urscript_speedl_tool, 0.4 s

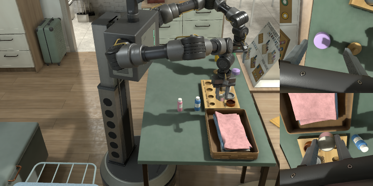R 370 946 1326, -1 100 0, -100 -1 -8, 37. L 557 980 1751, 0 100 0, -100 0 6, 81. Base. Camera 1081, -3 56 83, 100 6 0

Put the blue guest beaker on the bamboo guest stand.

speedl(in_tool([-0.073, -0.095, 0.024, 0.00, 0.00, 0.05]), a=5) # right
rq_move(176) # right
speedl(in_tool([-0.032, -0.019, 0.073, 0.00, 0.00, 0.00]), a=5) # left
rq_move(68) # left
set_base([0.000, 0.000, 0.000])
